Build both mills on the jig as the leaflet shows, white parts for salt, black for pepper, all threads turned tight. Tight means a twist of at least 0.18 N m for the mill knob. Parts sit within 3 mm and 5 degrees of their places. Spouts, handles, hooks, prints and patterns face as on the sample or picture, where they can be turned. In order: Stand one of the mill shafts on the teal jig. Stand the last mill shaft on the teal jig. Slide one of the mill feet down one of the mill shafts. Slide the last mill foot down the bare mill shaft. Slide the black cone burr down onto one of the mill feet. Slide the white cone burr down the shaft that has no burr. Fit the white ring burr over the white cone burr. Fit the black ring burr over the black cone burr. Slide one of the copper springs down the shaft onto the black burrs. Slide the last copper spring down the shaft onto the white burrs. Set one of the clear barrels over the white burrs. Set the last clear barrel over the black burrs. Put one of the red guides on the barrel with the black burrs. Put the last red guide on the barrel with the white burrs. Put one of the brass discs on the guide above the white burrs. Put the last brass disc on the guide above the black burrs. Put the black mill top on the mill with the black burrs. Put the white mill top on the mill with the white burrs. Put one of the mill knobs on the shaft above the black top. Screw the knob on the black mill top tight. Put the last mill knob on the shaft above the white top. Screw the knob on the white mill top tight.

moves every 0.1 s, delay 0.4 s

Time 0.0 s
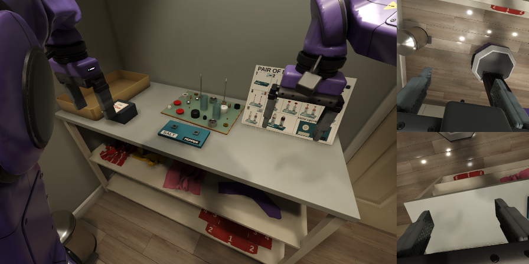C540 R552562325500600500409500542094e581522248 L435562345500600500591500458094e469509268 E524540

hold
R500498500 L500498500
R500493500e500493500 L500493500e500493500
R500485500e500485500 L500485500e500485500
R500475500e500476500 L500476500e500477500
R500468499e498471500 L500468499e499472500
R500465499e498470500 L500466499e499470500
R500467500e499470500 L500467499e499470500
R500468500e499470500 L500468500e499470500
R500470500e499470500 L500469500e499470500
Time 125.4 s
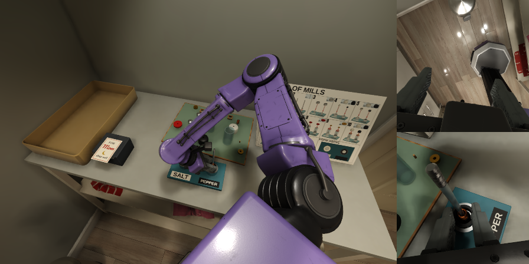C549 R516654338564574519528500404028e544562348 L368559214500600500573500568094e452505215 E457550

R501431499e521459484
R501433499e520460482
R502440502500501500500e519466482
R506453510500504500500
R512467521499507501500
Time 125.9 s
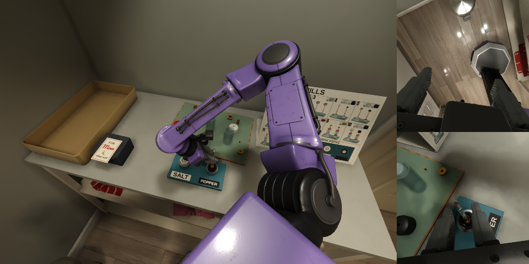C549 R516635338564575519529500404028e551550344 L368559214500600500573500568094e452505215 E457550

R520482535499510502500
R527493548499513504500e542518495
R532504556499515505500e543529498
R534511560499517506500e539535499
R535517561500518506500e531537500
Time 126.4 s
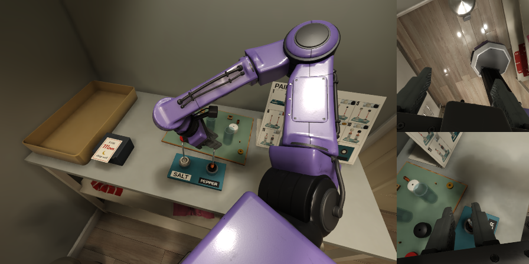C549 R518618341564575516525500403028e558541339 L368559214500600500573500568094e452505216 E457550

R534522560500518506500
R533526559501519506500
R533530558501519506500
R532533558502519506500
R532536557502519506500
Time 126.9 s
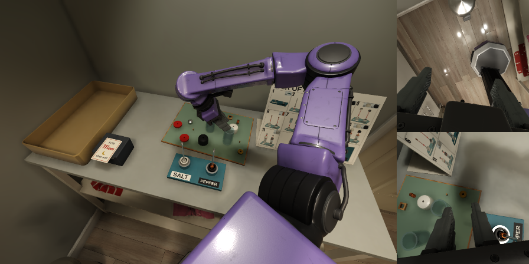C549 R529620362560580502504499400028e573551338 L368559214500600500573500568094e452505215 E457550

R531538556502519507500
R530540556503519506500
R529541555503518506500
R527543553504516506500e469519516
R523543547504514505500e467524515
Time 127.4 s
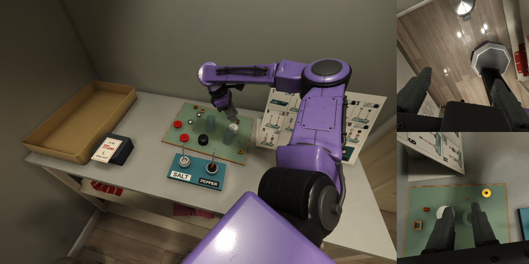C549 R543633385551585487476499403028e575561340 L368559214500600500573500568094e452505215 E457550

R519541539504511504500
R513536527503508503500
R508530516
R503520508502502501500
hold
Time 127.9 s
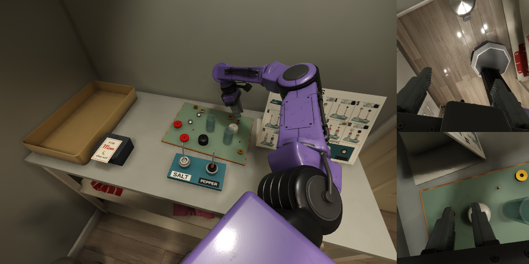C549 R553648404541589479456499410028e563568345 L368559214500600500573500568094e452505215 E457550

hold
R500501501
hold
hold
R500507500
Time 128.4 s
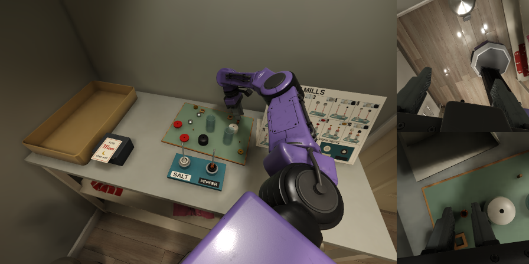C549 R555656408539590479452500412028e558573347 L368559214500600500573500568094e452505215 E457550

R500514499
R500521499
R500523500
R500522500
R499518500
R499512500
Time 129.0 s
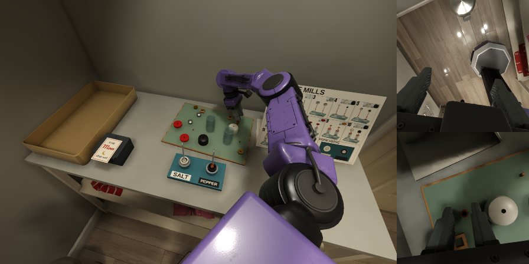C549 R555658408539590479452500412028e557574347 L368559214500600500573500568094e452505215 E457550

hold
hold
R500501500500500500480
hold
hold
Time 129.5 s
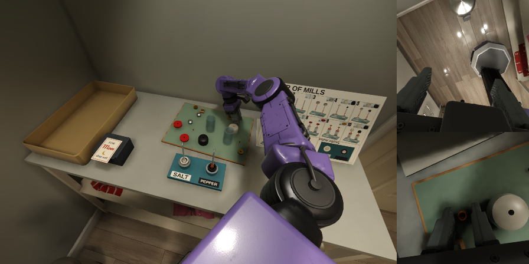C549 R555666408539590479452500412028e554578347 L368559214500600500573500568094e452505215 E457550

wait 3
R500489500
R499479499
R495468495500501500500
R488462487500502500500
R477459477500503500500e526473493
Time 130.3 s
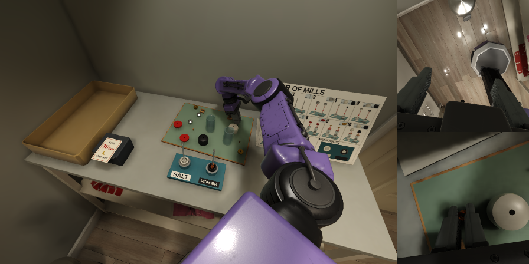C549 R555666408539590479452500412012e554578348 L368559214500600500573500568094e452505215 E457550

R467458468500504500500
R458460460499505500500
R454462456499505500500
R452463454499506500500
R452463453499506500500e507480494
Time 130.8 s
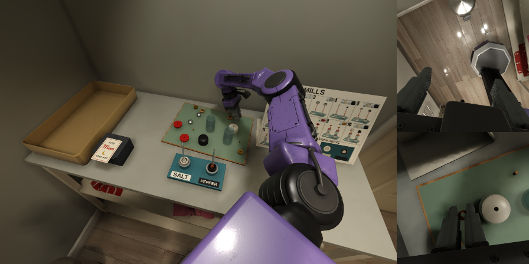C549 R552655405538590479451500413012e559571346 L368559214500600500573500568094e452505215 E457550

R453461453499506500500e503480495
R453460454499506500500e498479496
R453459454499506500500e494476496
R452460454499507500500e489473496
R452462453499507499500e484474497
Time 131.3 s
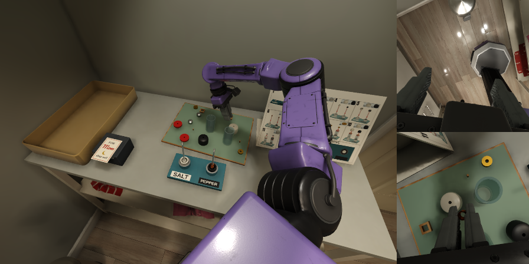C549 R533639388536590477445500416012e567560343 L368559214500600500573500568094e452505215 E457550

R450466452499507500500
R449470451499506500500
R447475450499506500500
R447480449499505500500e468477497
R448487450499505500500e467482498
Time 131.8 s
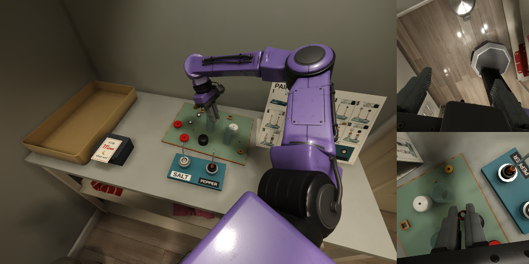C549 R515625371534590474439500421012e563551342 L368559214500600500573500568094e452505215 E457550

R454496455499505500500e469488499
R461504463e472494501
R474513475
R484517485
R493515493
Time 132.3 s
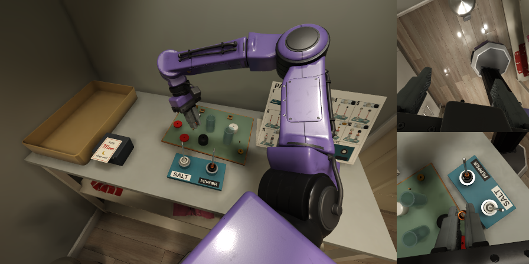C549 R498616355533590472434501425012e554543341 L368559214500600500573500568094e452505215 E457550

hold
R499504499
hold
hold
hold
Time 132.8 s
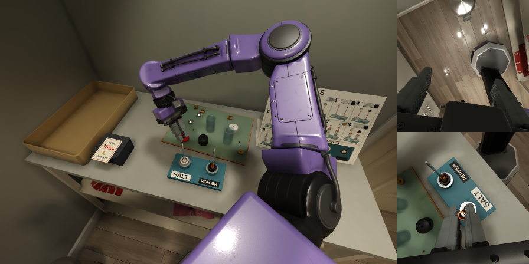C549 R488620345532590470432500427012e546542341 L368559214500600500573500568094e452505215 E457550

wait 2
R500501500
R500503500
R500504500
R500506500
R500506500
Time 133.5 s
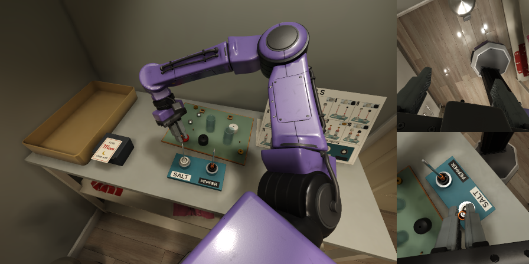C549 R487621345532590470431500427012e546543341 L368559214500600500573500568094e452505215 E457550

R500507500
R500507500
R500507500
R500507500
R500507500
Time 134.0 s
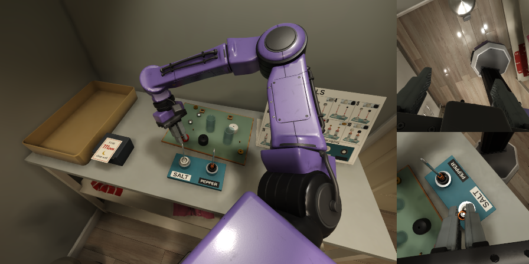C549 R487623345532590470431500427012e545544342 L368559214500600500573500568094e452505215 E457550

R500508500
R500508500
R500508500
R500507500
R500507500
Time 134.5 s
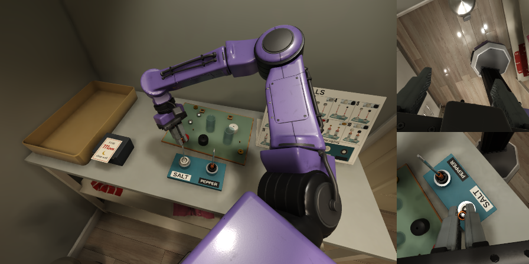C549 R487626345532590470431500427012e545545342 L368559214500600500573500568094e452505215 E457550

R500507500
R500507500
R500505500
R500503500
hold
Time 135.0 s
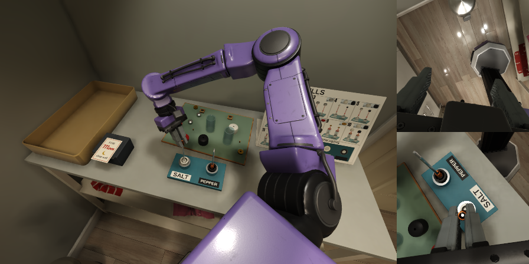C549 R487629345532590470431500427012e544546343 L368559214500600500573500568094e452505215 E457550

hold
hold
R500511500
R500524500e496514505
R500541500e492522508
R500552500e489527509
